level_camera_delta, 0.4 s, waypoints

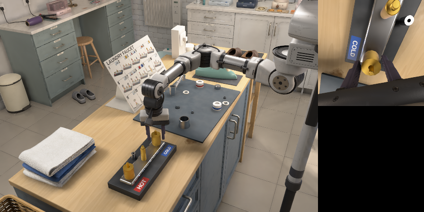R -50 749 942, 0 100 0, -100 0 -2, 47. Base. Camera 838, -3 54 84, 100 5 0

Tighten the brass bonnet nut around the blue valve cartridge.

R500499500500401499500 B500500500
